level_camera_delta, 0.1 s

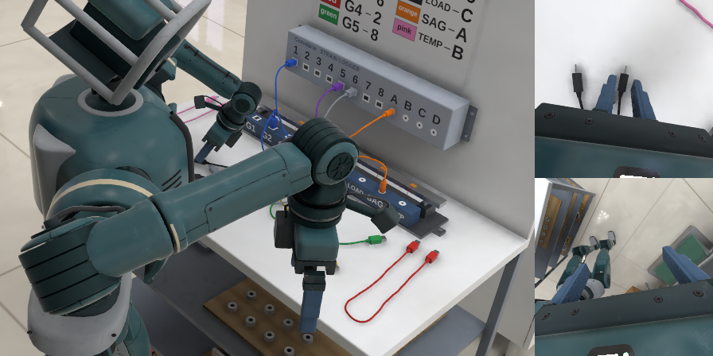R 104 679 749, 0 100 0, 5 0 -100, 110. L -68 1060 1637, -46 87 16, 32 -1 95, 24. Base. Camera 1090, 5 56 82, 100 -8 0

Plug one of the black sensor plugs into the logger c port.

R500500500 L501511500500500500500 B500500500
